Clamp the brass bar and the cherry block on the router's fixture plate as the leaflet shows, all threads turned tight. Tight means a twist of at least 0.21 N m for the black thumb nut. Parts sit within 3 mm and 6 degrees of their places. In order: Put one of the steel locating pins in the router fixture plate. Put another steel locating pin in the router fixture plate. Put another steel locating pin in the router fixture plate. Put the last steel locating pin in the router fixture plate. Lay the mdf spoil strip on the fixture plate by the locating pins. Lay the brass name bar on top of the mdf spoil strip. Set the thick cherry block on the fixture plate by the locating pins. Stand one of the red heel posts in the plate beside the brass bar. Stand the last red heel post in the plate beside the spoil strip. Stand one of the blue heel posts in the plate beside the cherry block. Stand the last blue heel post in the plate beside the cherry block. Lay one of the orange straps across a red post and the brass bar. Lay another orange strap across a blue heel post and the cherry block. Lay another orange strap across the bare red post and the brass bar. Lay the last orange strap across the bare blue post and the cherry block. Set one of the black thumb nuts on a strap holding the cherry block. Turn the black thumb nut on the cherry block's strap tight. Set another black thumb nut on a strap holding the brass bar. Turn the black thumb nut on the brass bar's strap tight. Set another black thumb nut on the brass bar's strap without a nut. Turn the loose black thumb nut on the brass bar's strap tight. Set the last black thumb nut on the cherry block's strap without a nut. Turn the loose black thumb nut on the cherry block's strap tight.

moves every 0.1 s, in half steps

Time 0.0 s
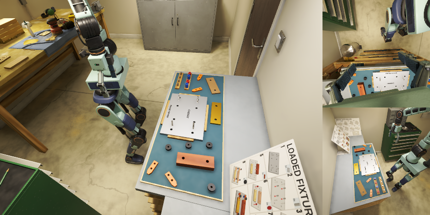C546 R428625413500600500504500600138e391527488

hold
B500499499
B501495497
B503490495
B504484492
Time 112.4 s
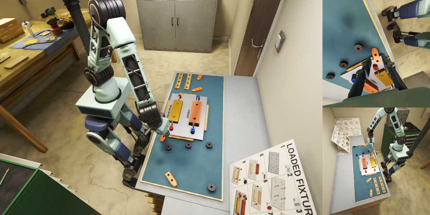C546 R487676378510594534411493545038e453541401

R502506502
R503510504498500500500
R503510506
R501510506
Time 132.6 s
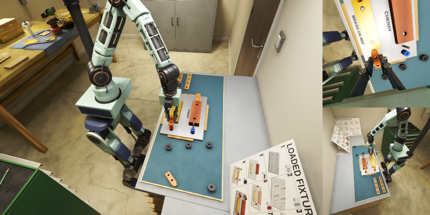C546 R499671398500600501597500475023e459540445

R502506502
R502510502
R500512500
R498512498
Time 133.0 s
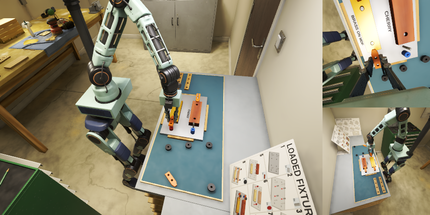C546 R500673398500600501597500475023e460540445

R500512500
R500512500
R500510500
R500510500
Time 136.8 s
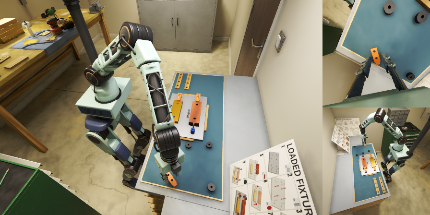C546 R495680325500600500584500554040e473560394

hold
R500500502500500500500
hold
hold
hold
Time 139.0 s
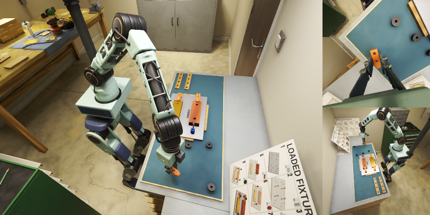C546 R498670332501600499554500584023e468552399

R550462601500402502500
R553478606500400502500
R553492606502400502500
R553498604502402500500
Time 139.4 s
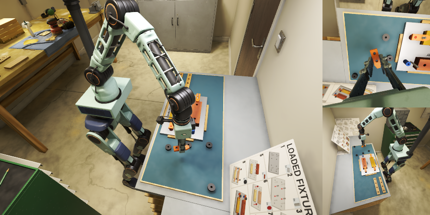C546 R509664354500600499482501598023e463544409

R554500608502402500500
R554498608502402500500
R553500606500402500500
R550502599500408500500e507500525
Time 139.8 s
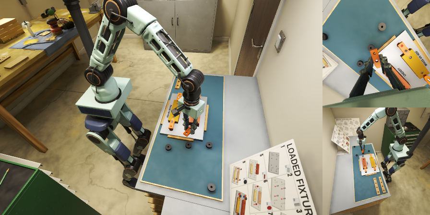C546 R520664375500600499425500567023e462542414

R538512579502430500500e513506518
R523520551502456500500
R513516526502478500500
hold
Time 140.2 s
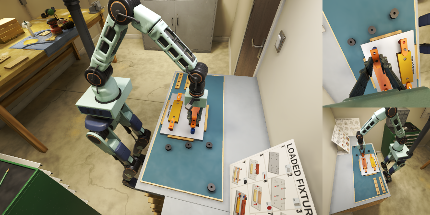C546 R528667390500600499403500525023e465543417

hold
hold
hold
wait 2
R500502500
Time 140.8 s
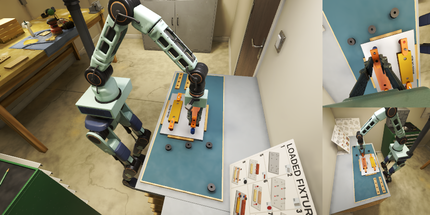C546 R528667390500600500403500525023e465543417

R500508498
R500512498
R500512500
R500510500
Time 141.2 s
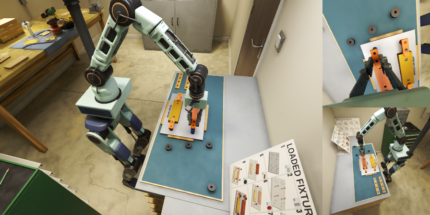C546 R528669390500600500403500525023e466544416

R500510500
R500510500
R500512500
R500512500
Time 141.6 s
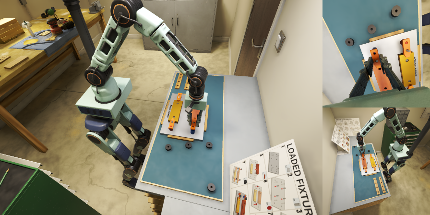C546 R528672390500600500403500525023e467545416

R500512500
R500510500
R500510500
R500510500
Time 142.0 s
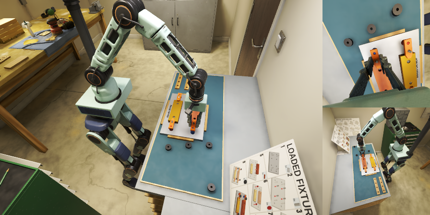C546 R528674390500600500403500525023e468546415

hold
hold
R500502500500500500513
hold
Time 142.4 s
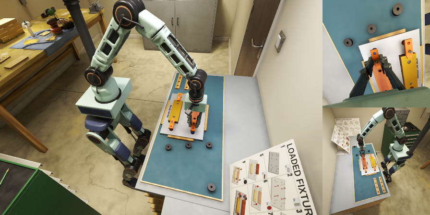C546 R528675390500600500403500525023e468546415

hold
hold
hold
hold
R500476500
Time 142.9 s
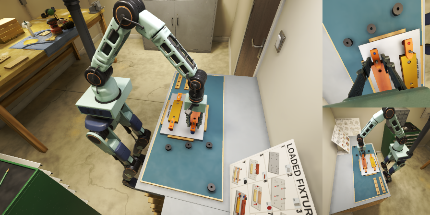C546 R528675390500600500403500525036e468547415

R497452494500496500511
R485454462500484500500
R472476424500470500500
R466504400502460500500
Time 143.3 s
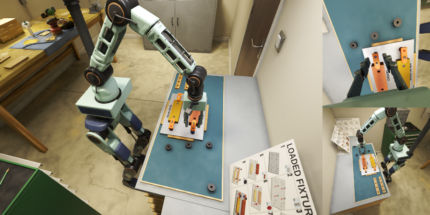C546 R524667381500600499401500513047e463543412

R466528402500458500500
R476550433500470500500
R488558468500482500500
R496538491498490500500
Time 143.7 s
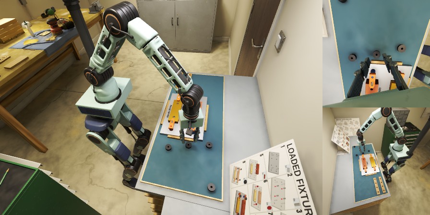C546 R519676366500600500401500490047e464548401

R498514498
hold
hold
hold
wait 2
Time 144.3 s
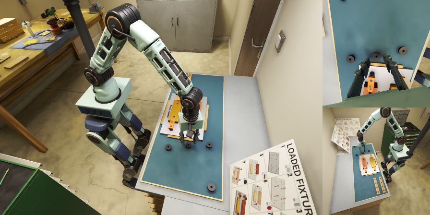C546 R519678366500600499401500488047e465549401

R500514498500504500500e511508502
R500530498502506500500e516514497
R500536500
R500534498500502500475
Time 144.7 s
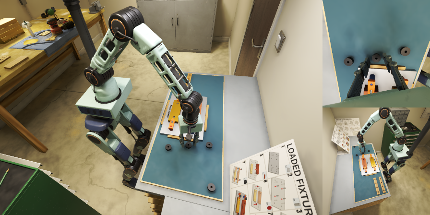C546 R519683366500600500400500491047e467551400

R498520500
hold
hold
hold
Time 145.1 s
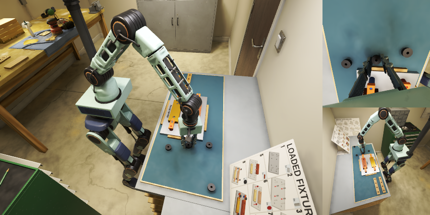C546 R518685366500600500400500491030e468553399

hold
hold
hold
R500484500
R502466502500498500500
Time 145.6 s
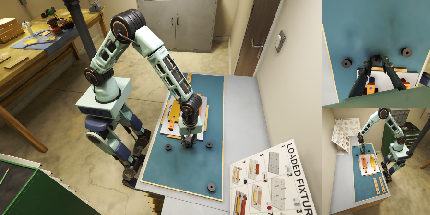C546 R519684366500600500400500491030e468552399

R503442506500482500500
R504424513500466500500
R515418538500454500500
R524430565500448500500
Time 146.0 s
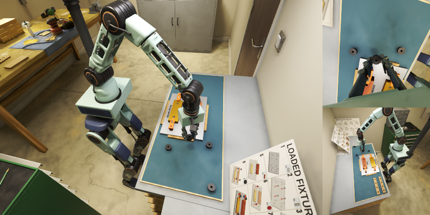C546 R520669370501600500405501469030e461545403

R531462584500448502500
R532490592500452502500
R528510576500462500500
R518520554502474500500
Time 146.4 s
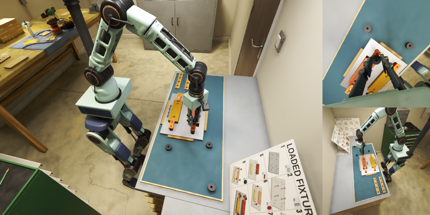C546 R527665388500600498422499438030e461543409

R508516525502486500500
hold
hold
hold
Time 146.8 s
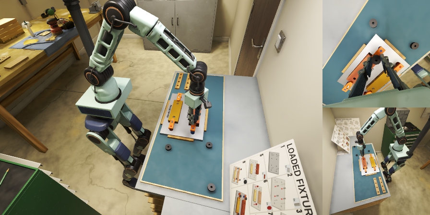C546 R528667391500600499426499433030e462543409

hold
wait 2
R500502500
R500506500
R502510500
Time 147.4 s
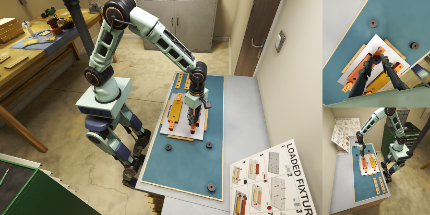C546 R528667391500600499426499433030e462544409

R502512500
R500512500
R500510500
R500508500500500498500
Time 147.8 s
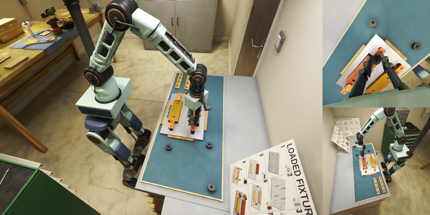C546 R528670391500600499426499433030e463545409

R500504500
hold
hold
R500502500500502500505
R500502500500512500500
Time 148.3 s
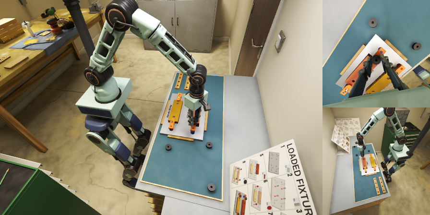C546 R528670391500600499425499433030e463545409

R500502500500552500500e507500519
R500502498500592500500
R500502498500610500500
R500502498500616500500
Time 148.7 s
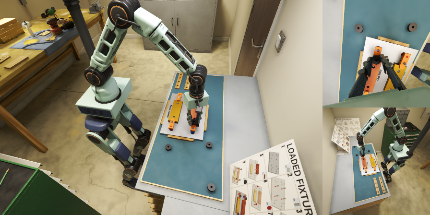C546 R528670391500600500401500484030e465545413

R500502498498616500500
R500502498498614500500
R500502498498614500500e515506536
R500502498498614502500
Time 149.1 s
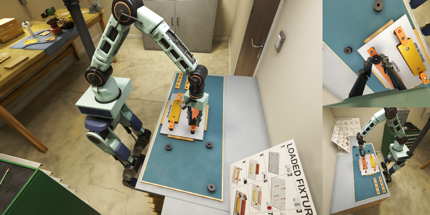C546 R528670391500600500424500565030e467545420

R500502498498614502500
R500502498498614500500
R499502496498614500500
R501502496498612500500e516512536
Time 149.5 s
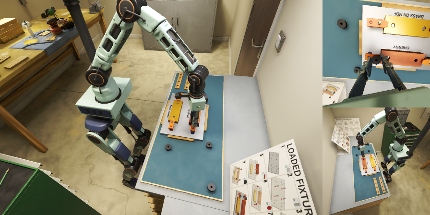C546 R528671391500600500500500600030e470546427

R501502496498614500500
R501500496498612500500
R501500496498614500500
R501500496498612500500
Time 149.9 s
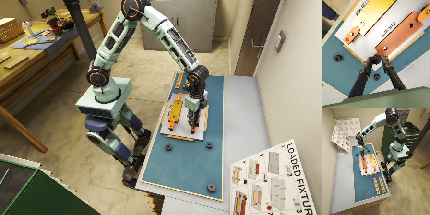C546 R528671391500600501576499565030e473549434

R501500496498612500500e518518542
R501500496498616500500
R501500496498614500500
R501500494498612500500
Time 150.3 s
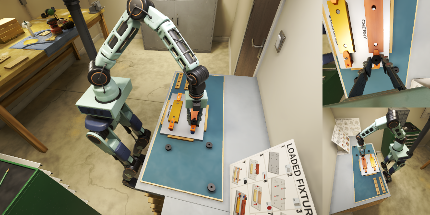C546 R528671392501600501599499486030e476552442

R501500494498614500500
R501500494498612500500e518530542
R501500494498612502500
R501500494498608502500
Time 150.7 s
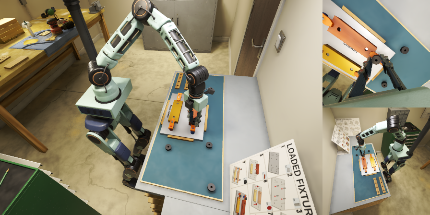C546 R528671392501600501554500416030e479558450

R501500494498566500500
hold
hold
hold
R500500500500500500500
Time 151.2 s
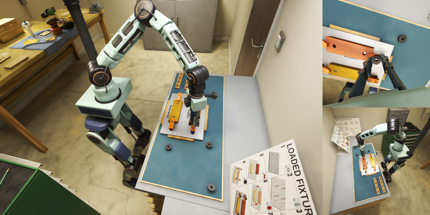C546 R528671392501600501527500404030e480560453

hold
hold
hold
R501500496500498500510
R501500494498488500500
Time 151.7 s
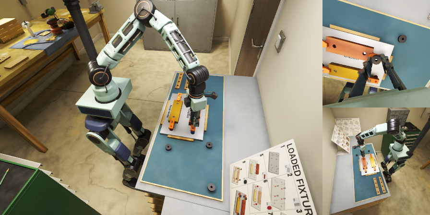C546 R528671392501600501527501404030e480560452

R501500494498450500500
R498500500500410500500
R498500500502390500500
R500500500500384502500
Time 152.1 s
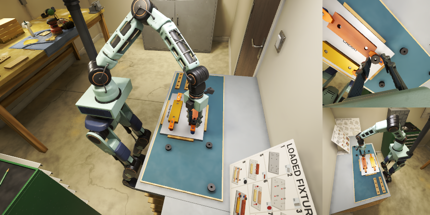C546 R528671391501600501575500434040e478555447

R500500500500382502500e488480468
R500500502502380500500
R500500500502384500500
R500500500500382500500
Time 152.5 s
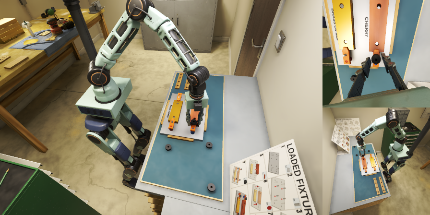C546 R528671391500600501598500518040e475551438

R500500502500384500500
R500500500500382500500e489488470
R500500500502386502500
R500500502502382502500
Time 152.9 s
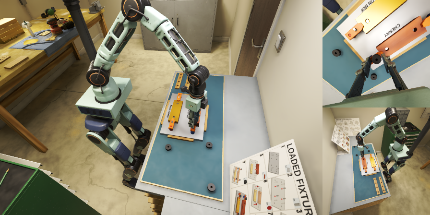C546 R528671391499600500549500587040e472548431

R500500500500382500500
R498500500500384498500
R498500502502382500500
R500500500502384500500e491496471
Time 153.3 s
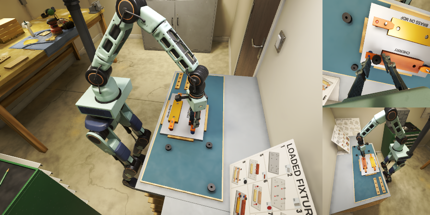C546 R528671391499600500463500593040e469546423

R502500500500382500500
R500500502500382500500
R498500500502384500500
R498500500502382500500
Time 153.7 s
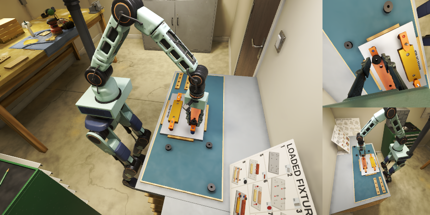C546 R528671391500600499404500530040e467545417

R500500500500382500500
R502500500500382500500e489500473
R500500500502384500500
R500500502502384498500
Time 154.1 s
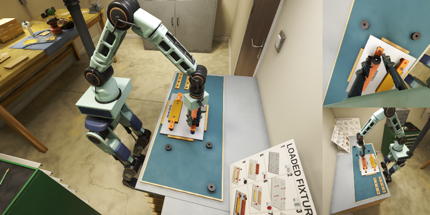C546 R528671391500600499417499444040e464545410

R500500500502382498500
R500500500502392500486e482508442
R500500500500436500500e485508448
R500500500500488500500
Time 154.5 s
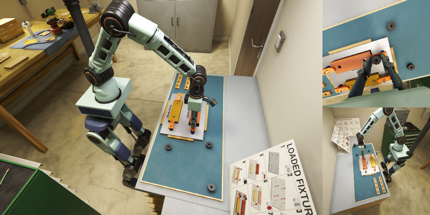C546 R528671391500600499475500403030e461546400

R500500500500548500500e500500498
R500500500500596500500
R500500500500614500495
R500500500500616502500
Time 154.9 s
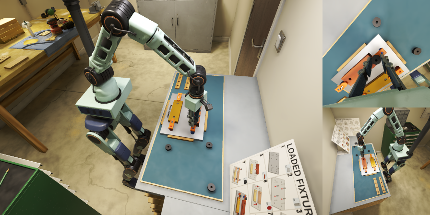C546 R528671391501600499426500433030e462546403

R500500500500616502500
R500500500498616502500
R500500500498618502500
R500500500498616502500
